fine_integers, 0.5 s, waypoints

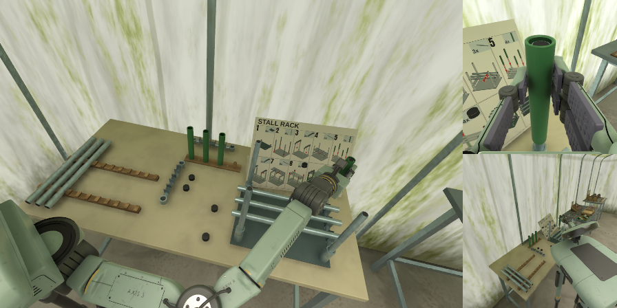R 966 -388 262, 98 -10 -20, -10 -100 1, 25. Base. Camera 313 -408 781, 57 44 -70, 67 -74 9
96646,-38814,26182,23793,-1046,19427,2474,0,0,0

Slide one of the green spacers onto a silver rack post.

96677,-38850,21821,23803,-1037,19415,46,-23,20,2
